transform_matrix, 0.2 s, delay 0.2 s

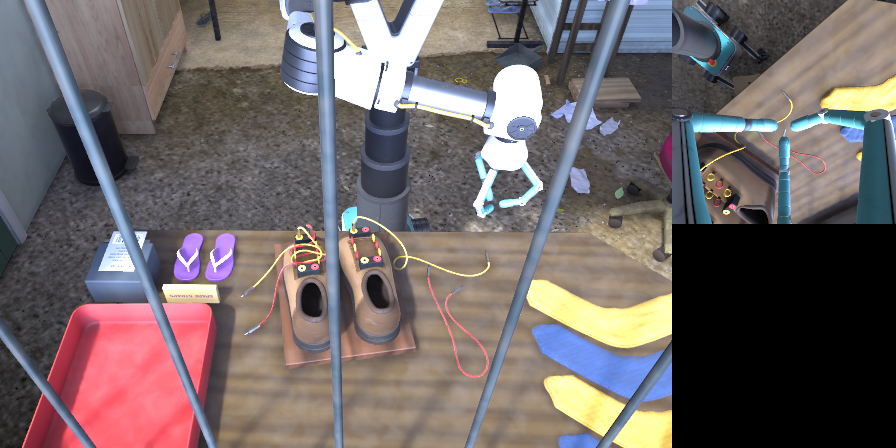R 477 121 955, 1 2 -100, 98 22 1, 19, tips 0 -16 168, 14 8 167, -14 8 167. Base. Camera 1298 -304 1835, -69 8 -72, 14 99 -2
matrix: -0.216 0.976 0.007 0.477 0.976 0.216 0.022 0.121 0.020 0.011 -1.000 0.955; gripper: 0.019; thumb: 0.000 -0.016 0.168; index: 0.014 0.008 0.167; middle: -0.014 0.008 0.167
base: 0.000 0.000 0.000

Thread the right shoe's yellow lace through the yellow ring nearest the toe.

matrix: -0.383 0.924 -0.001 0.481 0.924 0.383 0.004 0.132 0.004 0.001 -1.000 0.949; index: 0.013 0.008 0.167
